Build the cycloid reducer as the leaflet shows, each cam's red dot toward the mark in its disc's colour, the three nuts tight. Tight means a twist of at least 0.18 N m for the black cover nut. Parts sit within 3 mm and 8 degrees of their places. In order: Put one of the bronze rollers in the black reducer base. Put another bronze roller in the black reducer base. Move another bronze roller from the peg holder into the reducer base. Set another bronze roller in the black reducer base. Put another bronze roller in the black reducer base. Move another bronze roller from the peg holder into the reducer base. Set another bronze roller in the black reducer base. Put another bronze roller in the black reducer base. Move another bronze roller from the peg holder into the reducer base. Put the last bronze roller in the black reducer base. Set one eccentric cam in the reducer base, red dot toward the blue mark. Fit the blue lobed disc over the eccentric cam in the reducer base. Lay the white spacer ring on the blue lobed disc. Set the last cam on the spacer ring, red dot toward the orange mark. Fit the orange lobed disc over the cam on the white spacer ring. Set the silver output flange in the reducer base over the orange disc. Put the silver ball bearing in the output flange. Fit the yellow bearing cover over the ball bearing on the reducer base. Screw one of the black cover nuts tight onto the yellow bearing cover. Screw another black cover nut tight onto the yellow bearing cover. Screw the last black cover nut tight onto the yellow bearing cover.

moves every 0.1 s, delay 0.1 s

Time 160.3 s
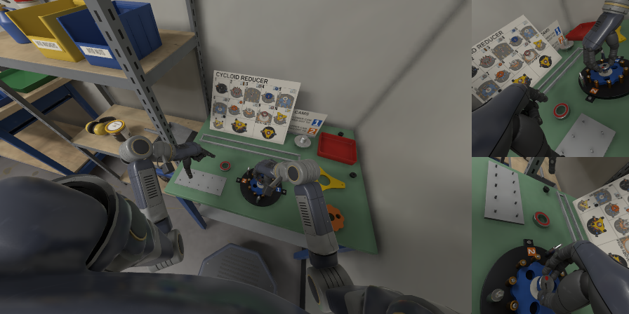C554 R529645327500600500439500580022t515526625i524563625m506563626r490542556l478542551e563630242 L470628334526597497430517431072t515513623i515395624m506457574r490460566l479461560e451631263 E516554

hold
hold
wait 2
Rt500518495r500501499
hold
hold
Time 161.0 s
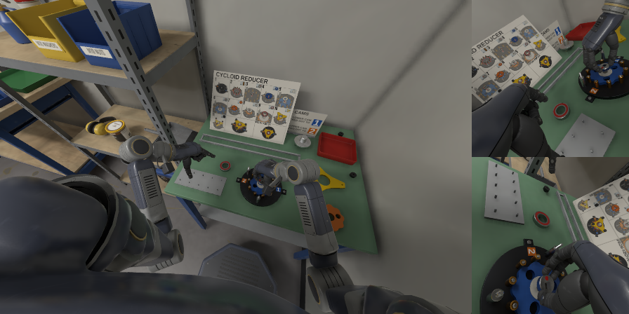C554 R529646327501600500439501580022t515526625i524563625m506563626r490543556l478542551e563630242 L470628334526597497430517431072t515513623i515395624m506457574r490460566l479461560e451631263 E516554

hold
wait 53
R500501500501496501500
R499503501501493501500
R500502501500495501500
R500500500
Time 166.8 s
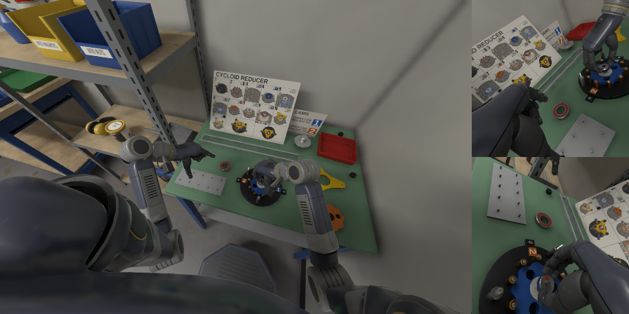C554 R529646328500600500435500576022t515526625i524563625m506563626r490543556l478542551e564630243 L470628334526597497430517431072t515513623i515395624m506457574r490460566l479461560e451631263 E516554

R500502499
R500506498
R500508498
R500509498
R500509498
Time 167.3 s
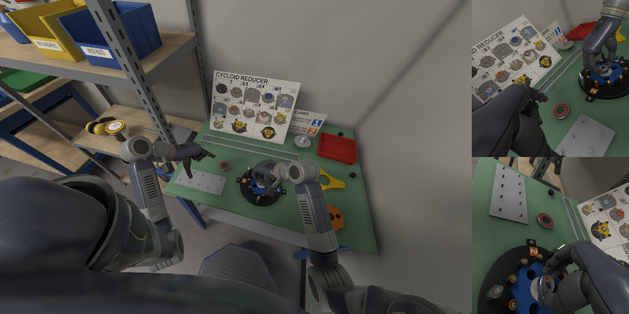C554 R529648328499600500434499575022t514526625i524562625m506563626r490543556l478542551e563630242 L470628334526597497430517431072t515513623i515395624m506457574r490460566l479461560e451632263 E516554

hold
hold
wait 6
Rt502519495i498492498m500491497
hold
hold
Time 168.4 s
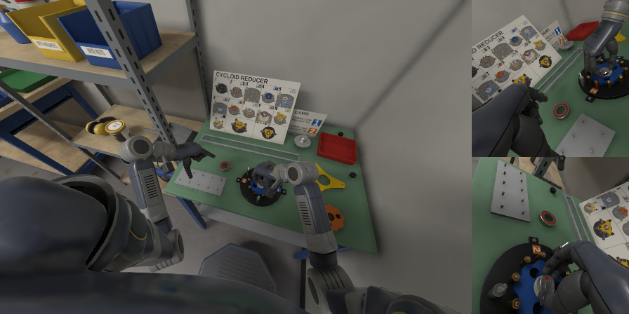C554 R529650328499600500434500575022t515526625i524562625m506563626r490543556l478542551e563630242 L470628334526597497430517431072t515513623i515395624m506457574r490460566l479461560e451631263 E516554

hold
hold
hold
hold
hold
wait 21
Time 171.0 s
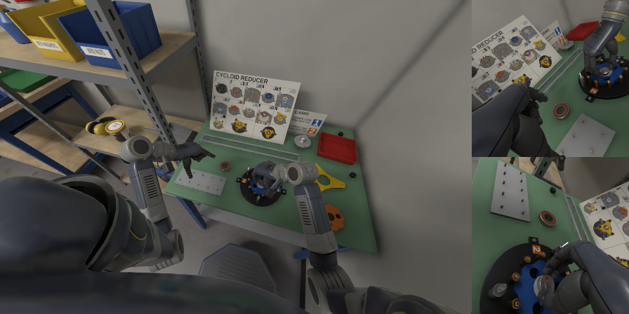C554 R529650328499600500434499575022t515526625i523563625m506563626r490543556l478542551e563630241 L470628334526597497430517431072t515513623i515395624m506457574r490460566l479461560e451631263 E516554

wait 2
Rt500518496
Rt500509498i499496499m500496498
Rt500499500i500501500m500501500
Rt500499500i500502500m500502500
Rt500498500i500503500m500503500
Rt500497500i500504500m500504500
Rt500493499i500508500m500508500r500498502l500499501
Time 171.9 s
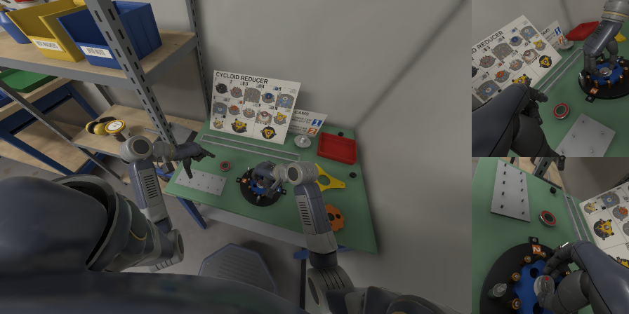C554 R529650328499600500434500575027t515523625i523565625m506566626r490543556l478542551e563630241 L470628334526597497430517431072t515513623i515395624m506457574r490460566l479461560e451631263 E516554

Rt500495499r500499504l500499503
Rt501499500r500497505l500499503
Rt501502500r500499506l501499506
Rl500500503
R500496499r500501503l500500503
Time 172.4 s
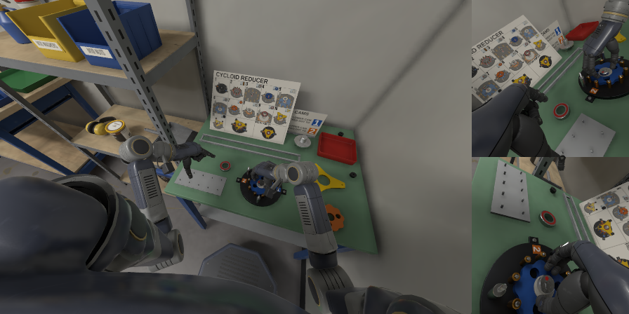C554 R529650328499600500434500575039t515519624i523573625m506573626r490540562l478540556e563630241 L469628334526597497430517431072t515513623i515395624m506457574r490460566l479461560e451631263 E516554

R500490499r500500502l500500502
R504483498500501500500r500500502
R509478495500504500500
R520475489500509500500r500500501l501499501
R533476481500514500500
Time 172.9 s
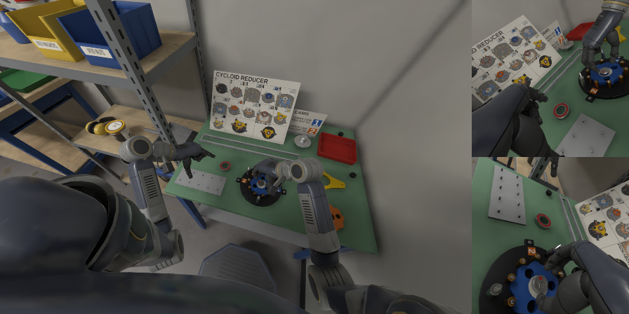C554 R531643327499600500436499577038t515520624i523573625m506573626r490540565l478540559e564630243 L470628334526597497430517431072t515513623i515395624m506457574r490460566l479461560e451631263 E516554

R542482476500519500500
R546488475500521499500
R547493474499521499500
R548497474499521500500
R548501474499521500500
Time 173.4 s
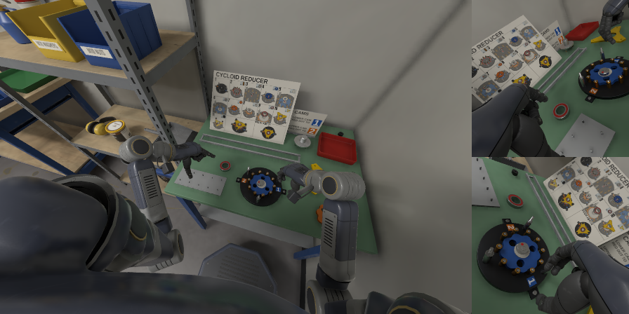C554 R555634314499600501470499595038t515520624i523573625m506574626r490540566l479539560e558632229 L469628334526597497430517431072t515513623i515395624m506457574r490460566l479461560e451631263 E516554

R547504474500521500500
R547507474500521499500
R547510474499521499500
R545515476499520500500
R542521477500519500500
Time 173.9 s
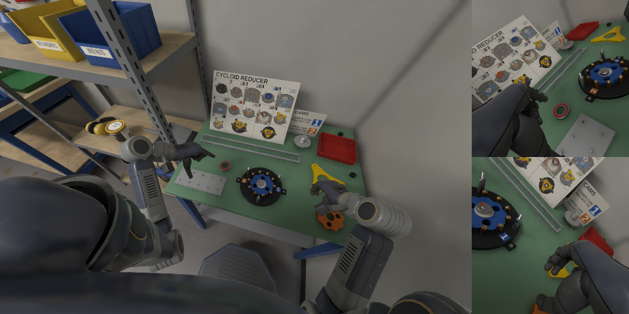C554 R579637301499600501506499600038t515520624i523573625m506574626r490540566l479539560e550631221 L470628334526597497430517431072t515513623i515395624m506457574r490460566l479461560e451631263 E516554

R533525481500515499500
R521526488500509499500
R510519494500505499500
R503508497
R500501499
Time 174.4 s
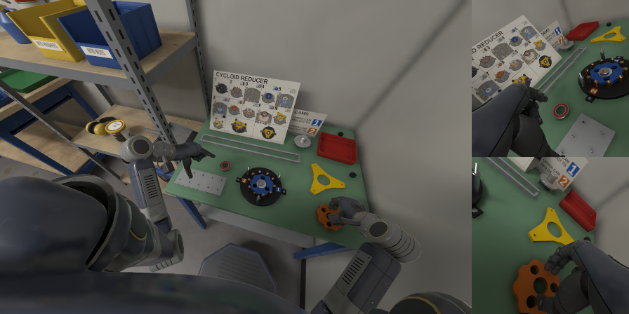C554 R594650293500600501530500596038t515520624i523573625m506574626r490540566l479539560e541629215 L469628334526597497430517431072t515513623i515395624m506457574r490460566l479461560e451631263 E516554

hold
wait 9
Ri501501500
Rt500495501i500507501m500494497
Rt500485502i497518502m499478483
Rt500475500i496526500m499474466
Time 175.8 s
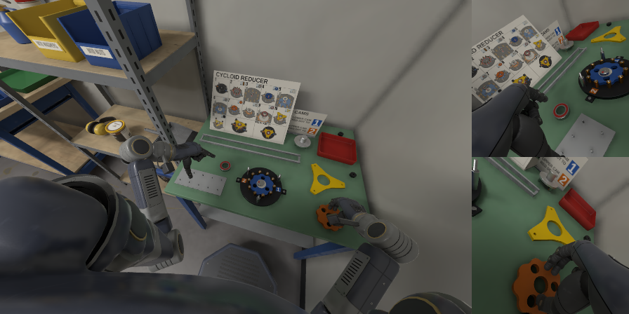C554 R594650293500600501530499596040t515519624i524575626m506572625r490540566l479539560e541629215 L470628334526597497430517431072t515513623i515395624m506457574r490460566l479461560e451631263 E516554

Rt500475498i495524497m500481460
Rt500483497i494514496m501493470
Rm501498488
Rm500499494
Rm500499496
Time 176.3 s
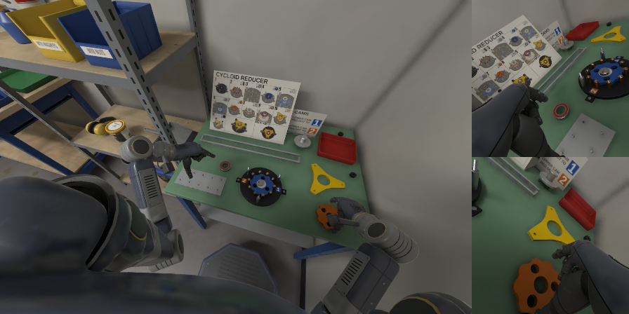C554 R594650293500600501530499596071t515488623i515606623m506544578r490540566l479539560e542629215 L470628334526597497430517431072t515513623i515395624m506457574r490460566l479461560e451631263 E516554

hold
hold
hold
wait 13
R500506502499499500500
R501512503499498501500
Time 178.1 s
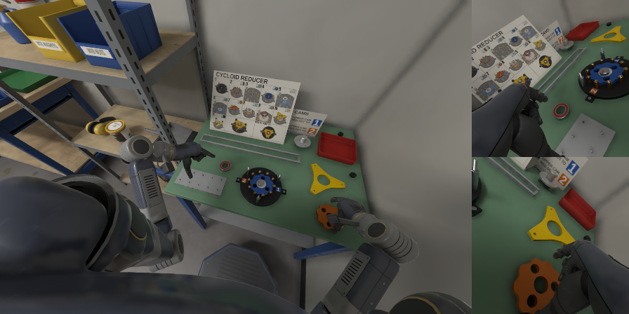C554 R594651294500600500529500596072t515488623i515606623m506543574r490540566l479539560e542629215 L470628334526597497430517431072t515513623i515395624m506457574r490460566l479461560e451631263 E516554

R501514502
R501513500500499500500
R500509499
R500505499t500504501i500490502
Ri500488502
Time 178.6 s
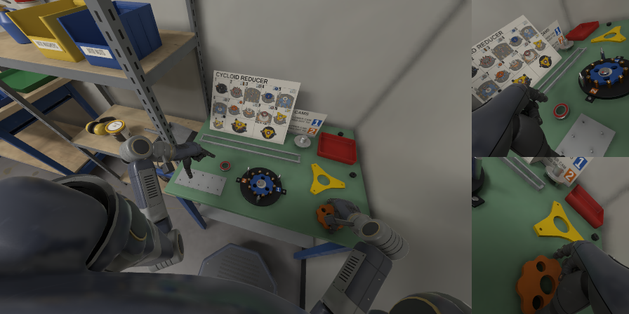C554 R594657294499600499527501596070t515489623i515604624m506543574r490540566l479539560e541629214 L470628334526597497430517431072t515513623i515395624m506457574r490460566l479461560e451631263 E516554

Rt500506501
Rt500507502i500493502
Rt500515503i500486503m500500498r500500498l500501498
Rt500523504i501477503m500500497r500500497l500500497
R500500499t500526503i501473502m500500497r500500497l501500497
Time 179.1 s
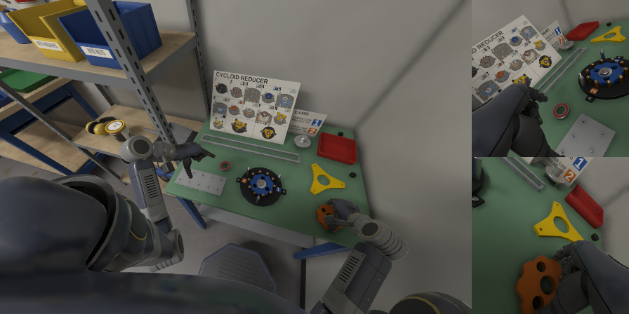C554 R594656294500600500527500596064t515492624i515599625m506543572r490540564l479539558e541629214 L470628334526597497430517431072t515513623i515395624m506457574r490460566l479461560e451631264 E516554

R500497499m500500497r500500497l501500497
R499492499m500500497r500500497
R495482501500498500500m500500497r500500497l500500498
R490475504500495500500m500500497r500500497l500500498
R482472509500490500500
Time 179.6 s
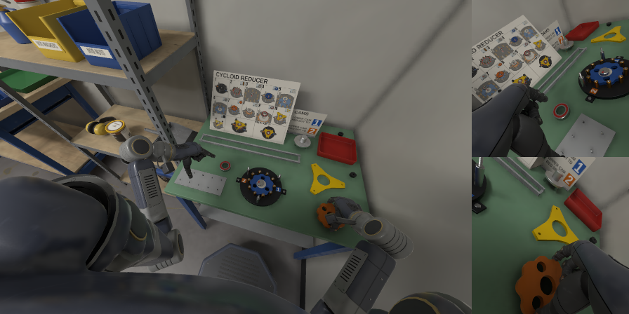C554 R593651295500600499525501597063t515493624i515599625m506543568r490540560l479539554e542629215 L469628334526597497430517431072t515513623i515395624m506457574r490460566l479461560e451631263 E516554

R474473513500486500500m500500497r500501498l500501498
R469477515500483500500
R467480516500482500500
R465483516500482500500m500501498r499501498l500501499
R464486517500481501500
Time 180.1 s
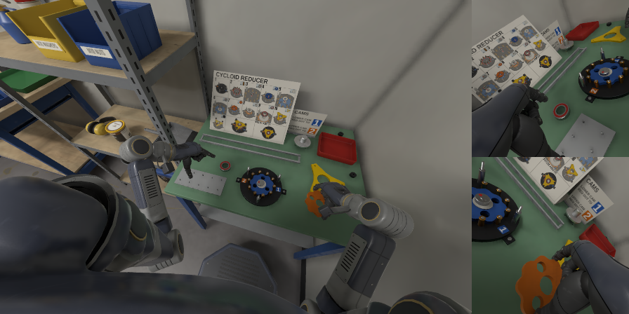C554 R577638303501600499496501600063t515493624i515599625m506543564r490541558l479540552e551631222 L469628334526597497430517431072t515513623i515395624m506457574r490460566l479461560e451631263 E516554

R464489517500481501500
R464490517500481500500m500501499r500502499l500501499
R463492518501480501500
R463494518501480501500
R462497518500480500500
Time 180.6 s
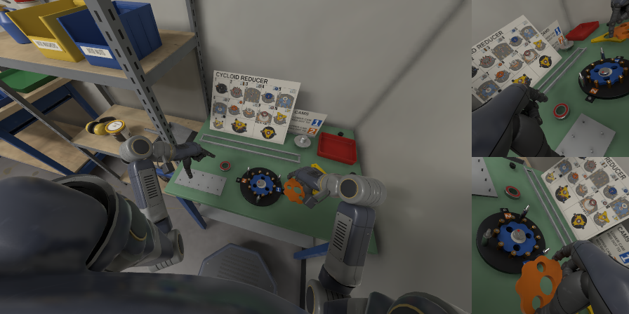C554 R555633314500600499456501590064t515493624i515599625m506545562r490543556l478542551e561631235 L469628334526597497430517431072t515513623i515395624m506457574r490460566l479461560e451631263 E516554

R462499518500480500500
R463502518500481501500
R464506517501481501500
R466513516501482501500e507495517
R470520514501484501500
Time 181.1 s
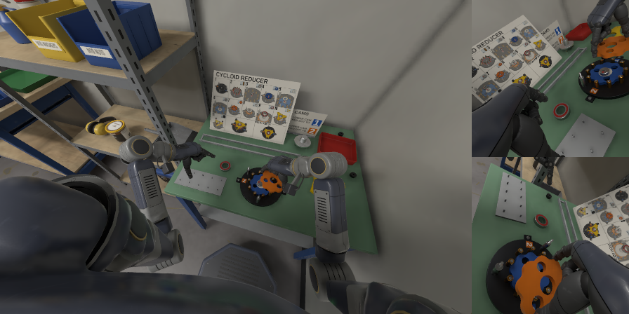C554 R536635323501600499429501570064t515493624i515599625m506545562r490543556l478542550e565629246 L469628334526597497430517431072t515513623i515395624m506457574r490460566l479461560e451631263 E516554

R480524510501489501500
R488524505501494500500
R495515502
R499505500
R501500499500500501500
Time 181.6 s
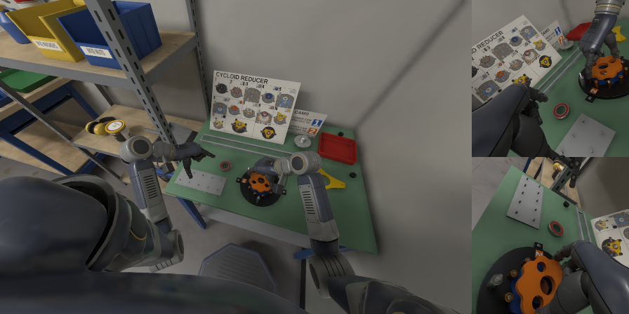C554 R528646328501600500419501559064t515493624i515599625m506545562r490543556l478542550e565629248 L469628334526597497430517431072t515513623i515395624m506457574r490460566l479461560e451631263 E516554

hold
hold
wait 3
R501499498
hold
hold
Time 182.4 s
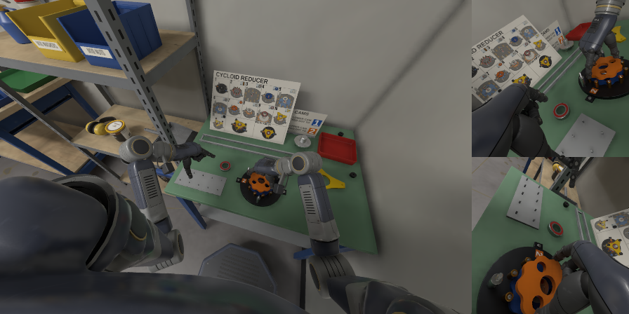C554 R528646328500600499419500559064t515493624i515599625m506545562r490543556l478542550e565629248 L469628334526597497430517431072t515513623i515395624m506457574r490460566l479461560e451631263 E516554

R500500499
hold
hold
R500499499
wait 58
R500501498501498499500
R500502498501497499500
R500504498
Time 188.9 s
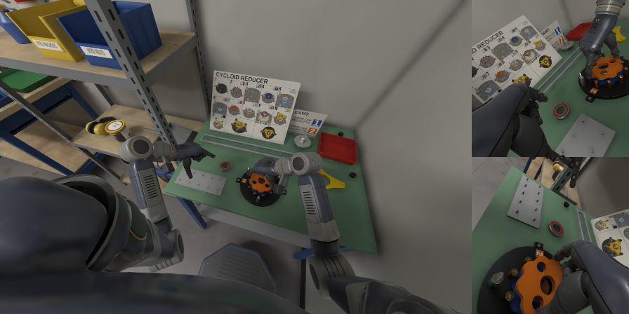C554 R528646327501600500418501558064t515493624i515599625m506545562r490543556l478542550e565629248 L469628334526597497430517431072t515513623i515395624m506457574r490460566l479461560e451631263 E516554

R500505499
R500505499
R500503499
hold
hold
